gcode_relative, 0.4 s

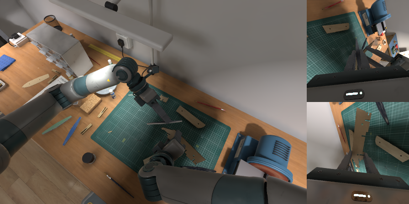R 540 47 158, 63 21 -75, -78 13 -62, 47. L 569 119 185, 10 -69 -71, -16 -72 68, 17. Base. Camera 385 -7 763, 31 34 -89, 71 -70 -2

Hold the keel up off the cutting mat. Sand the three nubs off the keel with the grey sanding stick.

T1 G91 G1 X1.7 Y1.7 Z1.2 A-1.3 B0.0 C1.6 S37.1
T2 G91 G1 X-2.5 Y-1.6 Z-0.5 A0.2 B-0.1 C-0.7 S0.0
